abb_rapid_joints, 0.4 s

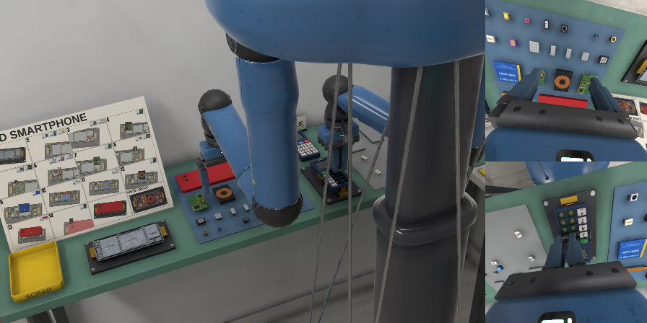R joints -31 -8 114 0 -106 31, 341 -62 56, 0 0 -100, 0 100 0, 13. L joints 5 -8 119 0 -111 -5, 373 239 82, 0 0 -100, 0 100 0, 94. Torso joints 731. Base. Camera -842 538 1006, 79 -23 -57, -34 -94 -9
T_ROB_R: MoveAbsJ [-30.5,-7.7,113.8,0.0,-106.4,30.7], vmax, fine, tool0;
T_ROB_R: g_MoveTo 13.3;
T_ROB_L: MoveAbsJ [4.6,-8.3,119.2,0.0,-110.9,-4.6], vmax, fine, tool0;
T_ROB_L: g_MoveTo 94.0;
Set_torso [731.3];
Set_base [0.0,0.0,0.0];

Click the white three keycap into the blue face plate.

T_ROB_R: MoveAbsJ [-30.5,-7.9,113.3,0.0,-105.7,30.2], vmax, fine, tool0;
T_ROB_R: g_MoveTo 7.4;
Set_base [0.2,0.0,0.0];
